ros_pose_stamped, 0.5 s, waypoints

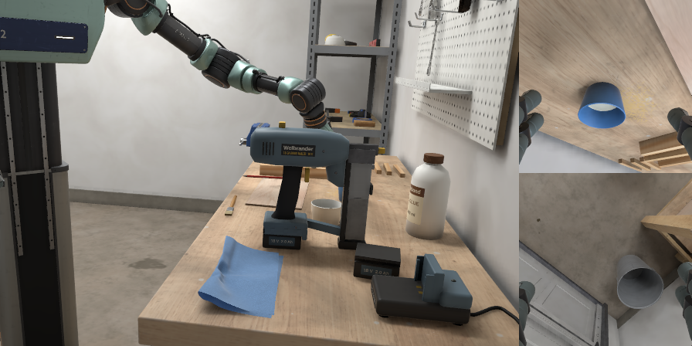R 657 -237 254, 0 0 -100, 0 100 0, 126, tips 0 -75 146, 12 74 147, -12 74 147. L 395 689 111, -2 47 -88, -100 -4 0, 116, tips 0 67 146, 12 -66 147, -12 -66 147. Camera 1264 -231 397, -77 59 -24, 60 80 4
right_pose: {position: {x: 0.6565, y: -0.2366, z: 0.2543}, orientation: {x: 0.000, y: -1.000, z: 0.001, w: 0.001}}
right_gripper: {position: 0.1261}
right_thumb: {thumb_x: 0.0000, thumb_y: -0.0749, thumb_z: 0.1456}
right_index: {index_x: 0.0115, index_y: 0.0736, index_z: 0.1467}
right_middle: {middle_x: -0.0115, middle_y: 0.0736, middle_z: 0.1467}
left_pose: {position: {x: 0.3953, y: 0.6894, z: 0.1106}, orientation: {x: -0.701, y: 0.671, z: 0.175, w: 0.168}}
left_gripper: {position: 0.1158}
left_thumb: {thumb_x: 0.0000, thumb_y: 0.0669, thumb_z: 0.1455}
left_index: {index_x: 0.0115, index_y: -0.0660, index_z: 0.1468}
left_middle: {middle_x: -0.0115, middle_y: -0.0660, middle_z: 0.1469}

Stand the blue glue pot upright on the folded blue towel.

right_pose: {position: {x: 0.6566, y: -0.2369, z: 0.2542}, orientation: {x: 0.000, y: -1.000, z: 0.001, w: 0.001}}
left_pose: {position: {x: 0.3957, y: 0.7379, z: 0.1085}, orientation: {x: -0.673, y: 0.690, z: 0.186, w: 0.189}}
left_gripper: {position: 0.1160}
left_thumb: {thumb_x: 0.0000, thumb_y: 0.0666, thumb_z: 0.1463}
left_index: {index_x: 0.0115, index_y: -0.0665, index_z: 0.1467}
left_middle: {middle_x: -0.0115, middle_y: -0.0666, middle_z: 0.1465}
